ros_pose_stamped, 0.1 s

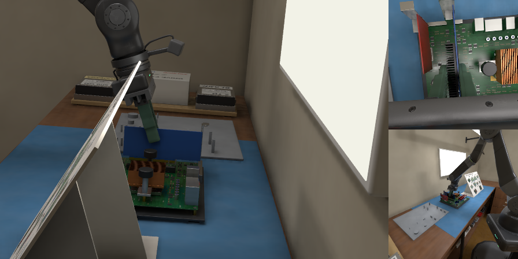R 491 -331 849, 28 -20 -94, -56 -83 0, 16. Base. Camera -111 -1315 1171, 56 79 -26, 83 -56 7
pose: {position: {x: 0.4911, y: -0.3314, z: 0.8495}, orientation: {x: 0.941, y: -0.291, z: 0.166, w: 0.053}}
gripper: {position: 0.0159}
base: {forward: 0.0000, left: 0.0000, turn_left: 0.000}

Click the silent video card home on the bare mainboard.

pose: {position: {x: 0.4911, y: -0.3309, z: 0.8476}, orientation: {x: 0.941, y: -0.291, z: 0.166, w: 0.053}}
gripper: {position: 0.0003}
